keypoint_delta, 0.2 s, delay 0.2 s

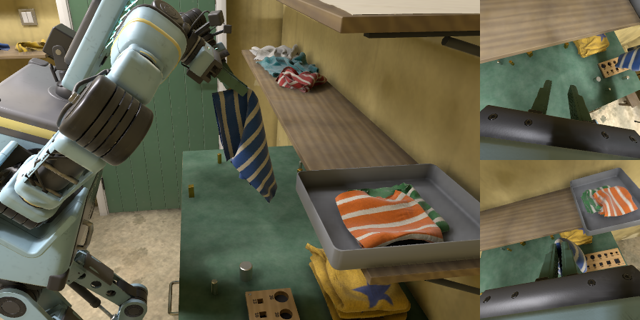R 2 254 809, 77 64 8, 10 0 -99, 8. L -29 344 1147, 56 79 -25, -41 0 -91, 30. Base. Camera 1600, 0 47 88, 100 0 0

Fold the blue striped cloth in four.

R501500500500500495499500504 L501500500 B485562500
